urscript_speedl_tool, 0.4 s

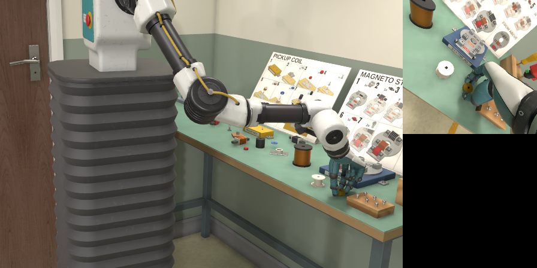R 399 553 1352, 0 100 1, 75 0 66, 22, tips 15 26 124, 23 62 126, 6 64 125, -9 40 59, -21 40 54. Base. Camera 569, 1 29 96, 100 -3 0

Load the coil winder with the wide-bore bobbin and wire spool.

speedl(in_tool([0.000, 0.001, -0.022, 0.00, 0.00, 0.00]), a=5)
rq_move(237)
set_thumb([0.000, 0.000, 0.000])
set_index([0.000, 0.000, 0.000])
set_middle([0.000, 0.000, 0.000])
set_ring([-0.001, 0.003, -0.006])
set_little([-0.001, 0.002, -0.002])
set_base([0.000, 0.000, 0.000])
